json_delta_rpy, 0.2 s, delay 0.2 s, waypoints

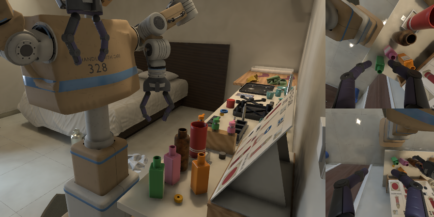R 254 -232 480, 0 0 -100, 0 100 0, 55, tips 0 -36 146, 0 35 147. L 295 9 251, 0 0 -100, 82 58 0, 38, tips 0 28 146, 0 -27 147. Base. Camera 685 -615 544, -48 81 -33, 86 51 1

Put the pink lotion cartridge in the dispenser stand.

{"right": {"rotation": {"roll": -0.1, "pitch": -0.1, "yaw": 0.0}, "thumb": {"thumb_x": 0.0, "thumb_y": 0.2, "thumb_z": 0.4}, "index": {"index_x": 0.0, "index_y": 0.6, "index_z": -0.4}}, "left": {"position": {"x": 1.1, "y": 0.8, "z": -0.1}, "rotation": {"roll": -0.4, "pitch": 0.5, "yaw": 0.1}, "thumb": {"thumb_x": 0.0, "thumb_y": 0.4, "thumb_z": 0.2}, "index": {"index_x": 0.0, "index_y": -0.3, "index_z": 0.1}}, "base": {"forward": 50.9, "left": 5.5, "turn_left": 0.0}}
